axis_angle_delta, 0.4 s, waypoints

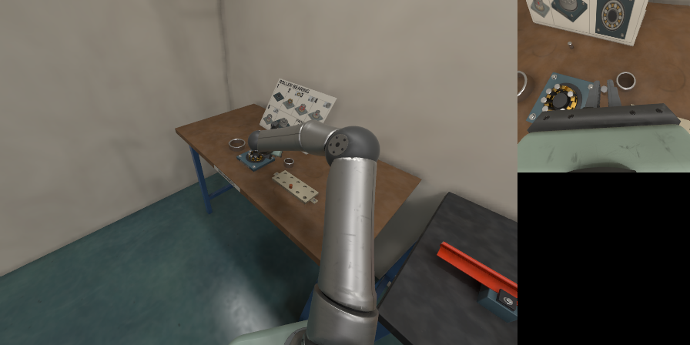R 744 -78 83, 59 -48 -65, -63 -77 -1, 12. Base. Head -10 40. Camera 16 135 592, 75 -13 -64, -18 -98 0

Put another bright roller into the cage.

position: 3.2 6.8 -0.2; rotation: -0.03 0.02 -1.00 10.9; gripper: 0.0
base: 0.0 0.0 0.0
